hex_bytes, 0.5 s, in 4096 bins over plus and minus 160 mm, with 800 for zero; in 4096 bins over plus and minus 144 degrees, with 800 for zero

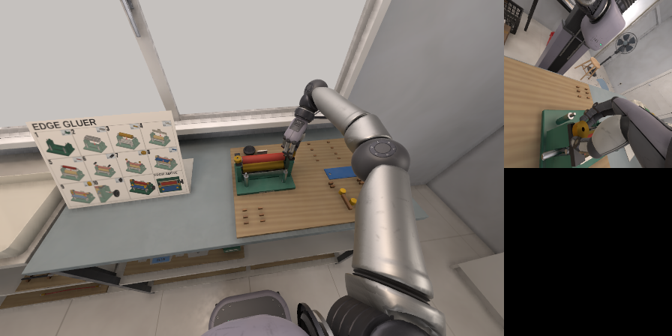R 140 408 431, -1 100 0, -65 -1 -76, 23, tips 13 20 105, 20 56 105, 5 55 105, -8 34 55. Base. Head -8 49. Camera 1331, 0 75 66, 100 0 0

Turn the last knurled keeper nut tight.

7F48008077FE7FF8D4EFA8068A47D77EF7D07E68007CF7DD8008007D3800800800800800
